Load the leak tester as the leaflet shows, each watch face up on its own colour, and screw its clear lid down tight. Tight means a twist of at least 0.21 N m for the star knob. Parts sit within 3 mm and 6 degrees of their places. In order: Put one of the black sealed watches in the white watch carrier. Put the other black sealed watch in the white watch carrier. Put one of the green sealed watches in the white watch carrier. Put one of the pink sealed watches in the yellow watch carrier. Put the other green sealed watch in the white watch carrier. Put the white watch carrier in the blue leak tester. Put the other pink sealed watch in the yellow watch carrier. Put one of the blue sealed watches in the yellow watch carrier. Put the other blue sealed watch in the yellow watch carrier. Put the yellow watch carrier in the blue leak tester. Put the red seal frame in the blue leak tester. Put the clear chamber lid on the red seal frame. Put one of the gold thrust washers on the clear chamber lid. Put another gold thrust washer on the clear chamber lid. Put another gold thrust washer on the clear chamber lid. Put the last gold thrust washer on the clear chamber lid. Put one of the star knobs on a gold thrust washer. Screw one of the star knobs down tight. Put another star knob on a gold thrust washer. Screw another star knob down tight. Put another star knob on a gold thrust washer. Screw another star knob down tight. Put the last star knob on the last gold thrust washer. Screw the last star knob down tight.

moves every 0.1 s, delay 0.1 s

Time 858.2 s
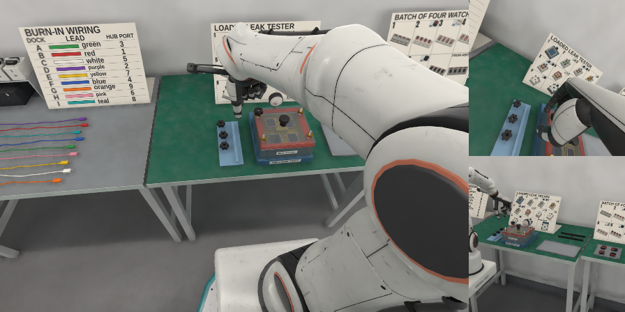C553 R507626392500600499511501599019t521539676i522595678m509561605r486558593l470556585e540529266 E494554

R491505494501477501500
R492506494500478502500
R493507494500479502500
R492508495500479502500
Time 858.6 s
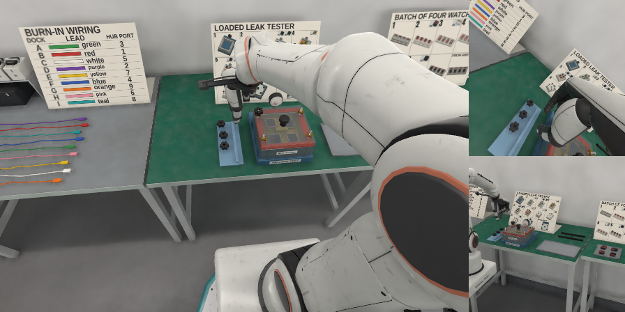C553 R504629390501600500476500597019t521539676i522595678m509561605r486558593l470556585e540529265 E494554

R492509495499479502500
R492510494499478502500
R492511494500477502500
R492513495500476502500
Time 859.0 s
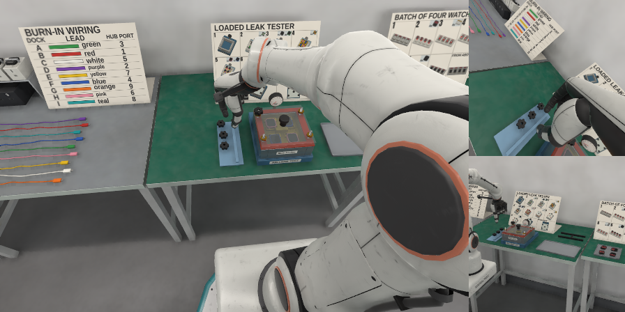C553 R500633387501600500446501584019t521539676i522595678m509561605r486558593l470556585e539529268 E494554

R492516495500475502500
R492519495499475502500
R493521495499478502500
R494525496499483502500
